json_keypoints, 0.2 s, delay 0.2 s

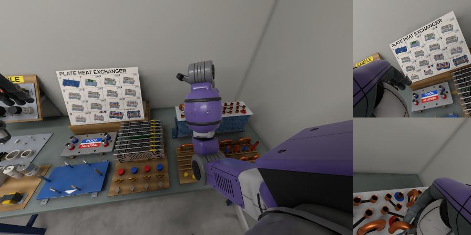R 441 -351 250, 0 3 -100, 40 -92 -2, 8, tips 15 34 125, 23 57 126, 6 57 125, -10 42 56. L 408 167 444, 0 0 -100, -100 0 0, 96, tips 15 12 123, 21 -106 124, 4 -106 125, -13 -107 122. Base. Head -27 44. Camera 102 -37 609, 64 -33 -70, -46 -89 0
{"right": {"points": [441.1, -354.0, 369.9, 435.1, -338.1, 250.3, 446.2, -363.8, 249.6], "thumb": [15.3, 34.1, 124.5], "index": [23.4, 56.9, 125.8], "middle": [6.0, 57.2, 125.4], "ring": [-10.1, 42.1, 55.8]}, "left": {"points": [408.1, 167.5, 564.1, 350.3, 167.4, 444.0, 466.3, 167.3, 444.2], "thumb": [15.1, 12.0, 123.1], "index": [21.1, -105.7, 124.2], "middle": [4.0, -106.2, 125.3], "ring": [-12.5, -106.9, 121.6]}, "base": [0.0, 0.0, 0.000], "head": [-0.472, 0.769]}

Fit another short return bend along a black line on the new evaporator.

{"right": {"points": [501.7, -404.2, 359.4, 499.8, -392.9, 239.6, 503.6, -412.5, 239.3], "thumb": [16.3, 45.5, 120.8], "index": [23.0, 50.9, 123.3], "middle": [6.3, 52.6, 122.8], "ring": [-10.0, 41.7, 56.5]}, "left": {"points": [408.1, 167.7, 564.1, 350.2, 167.5, 444.0, 466.2, 167.5, 444.1]}, "base": [0.1, 0.0, 0.000]}
